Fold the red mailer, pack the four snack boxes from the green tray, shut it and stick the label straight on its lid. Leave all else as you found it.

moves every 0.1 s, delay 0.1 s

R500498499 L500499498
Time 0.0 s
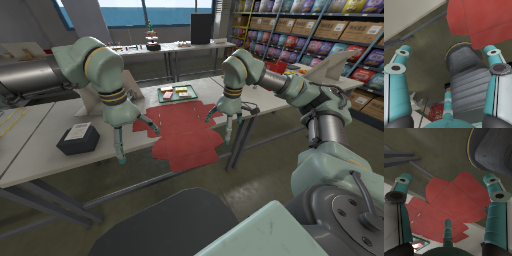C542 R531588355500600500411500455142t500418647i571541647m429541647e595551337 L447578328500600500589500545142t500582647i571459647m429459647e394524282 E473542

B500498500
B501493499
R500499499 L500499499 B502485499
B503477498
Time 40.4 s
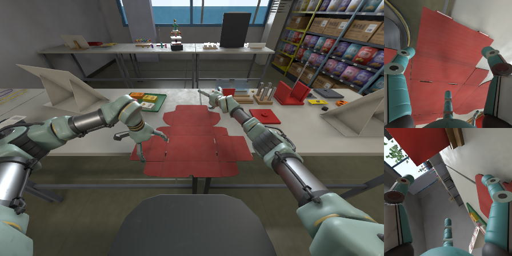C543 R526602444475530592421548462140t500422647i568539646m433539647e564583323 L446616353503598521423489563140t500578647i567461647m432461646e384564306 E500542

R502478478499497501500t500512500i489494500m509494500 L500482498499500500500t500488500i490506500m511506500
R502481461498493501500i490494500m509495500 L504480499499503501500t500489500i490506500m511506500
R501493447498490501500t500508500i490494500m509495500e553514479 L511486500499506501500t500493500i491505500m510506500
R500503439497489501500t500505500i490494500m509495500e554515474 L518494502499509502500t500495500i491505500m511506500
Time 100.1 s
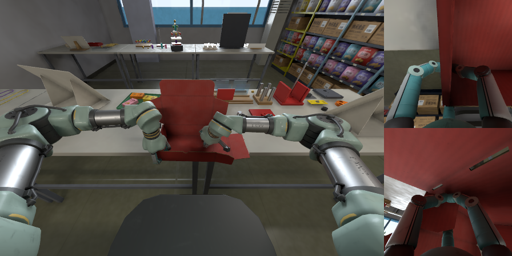C542 R515621366486587548404499473000t500493642i502501643m490505645e591563320 L460621339500600500587500549009t500512641i512495642m488497641e394554316 E500542

hold
Lt500486491i480512484m519504488
L498497500i479512484m520504488
Lt500485491i478513483m521505487
Lt500484490i477513482m521505486
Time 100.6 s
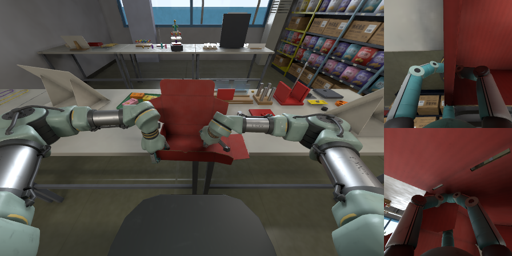C542 R515621366486587548404499473000t500493642i502502643m490505645e590563320 L459621339500600500588500548007t500511641i511495641m490498640e393554315 E500542

Lt500484489i477514481m522505485
hold
Lm522504486
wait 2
Rt500521486i472484473m532482471 L499498500t500486491i480512484m519502488
Rt500517490i477486480m527485478 L499499500t500491494i485509489m514499493
Rt500514493i480488485m524487483 L499499500502500500500t500494496i489507492m510496496
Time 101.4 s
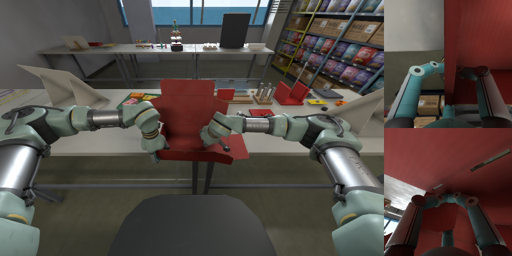C542 R515621366486587548404499473000t500493642i502502643m490505645e590563320 L459621339500600500587500548006t500511641i511495641m491498640e393554315 E500542

Rt500511494i483490487m521488485 L499499499505500500500t500496498i492506495m507495498
Rt500510495i485491489m519490487 L499498498510500500500t500497499i493505496m503496500
Rt500509496i486492490m518490488 L499498498514500500500t500497499i495503497m499499501
Rt500508497i487492492m517491489 L499498497517500500500t500493498i492504497m501502501
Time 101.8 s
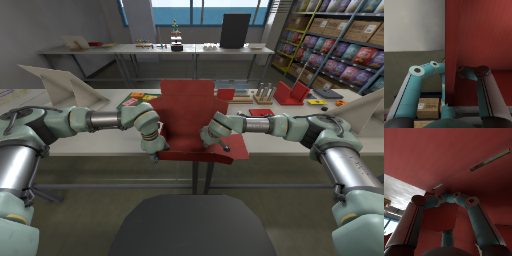C542 R515621366485586548404499473000t500493643i503502643m489506646e591563320 L459621339500600506588497548008t500513642i511495642m493492641e392555314 E500542

Rt500507497i488492492m516491490 L500498498517500500500i493504497m501503500
R502514496495501498500t500502499i494496496m511494493 L500498498512500500500t501492497i494504498m501503500
R502511497493502496500t500494502i505503501m502500498 Lt501491497m501503500
R502509497492502495500t500488504i513507504m495504501 Lt501491496
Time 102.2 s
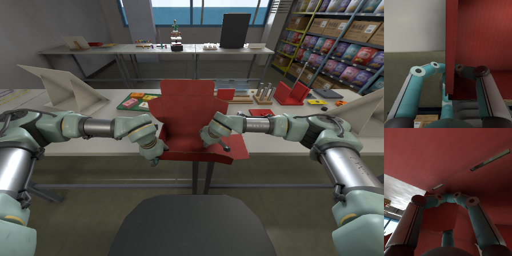C542 R515621366486587548404499473000t500493643i503502643m489506646e591563320 L459621339500597525588488547008t500514644i510495642m493492642e390555313 E500542

R502506497492502495500t500487504i514508504m494504501 Lt501490496m501504500
R501504497493502495500t500485505i514507505m494504501 Lt501490495
R501502498494502495500t500485506i516508506m497502501 Lt501490495
R501500499494502495500t500487505i516508506m499500500 Lt501490495m501505499
